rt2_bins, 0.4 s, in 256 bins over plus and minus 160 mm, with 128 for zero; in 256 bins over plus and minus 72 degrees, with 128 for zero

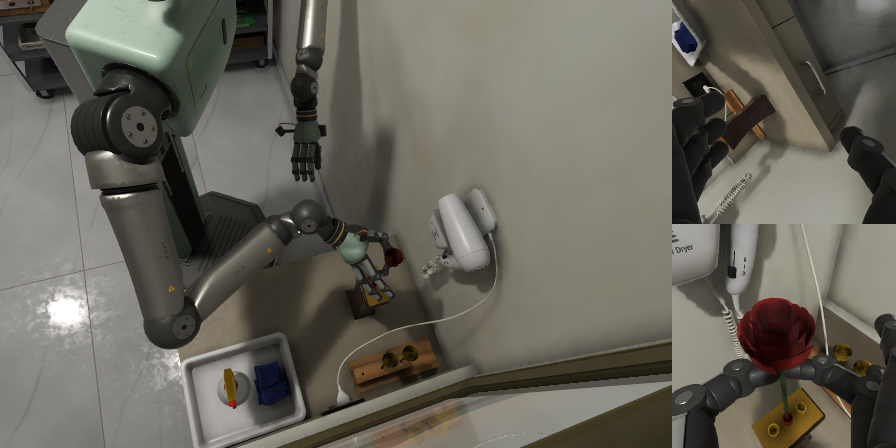R 617 -200 1107, 91 -6 -40, -4 -100 6, 0, tips 0 -11 129, 23 78 145, 0 6 130, -23 78 145. L 356 81 942, 33 -63 -71, 19 78 -60, 94, tips 0 57 145, 23 -55 147, 0 -55 147, -23 -55 146. Base. Camera 445 -581 2064, 2 42 -91, 96 26 14

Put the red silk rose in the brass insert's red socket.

0 128 128 112 128 128 128 255 128 128 128 128 128 128 128 128 128 128 128 128 128 128 128 128 128 128 62 128 128 128 128 128 128 128 128 128 128 128 128 128 128 128
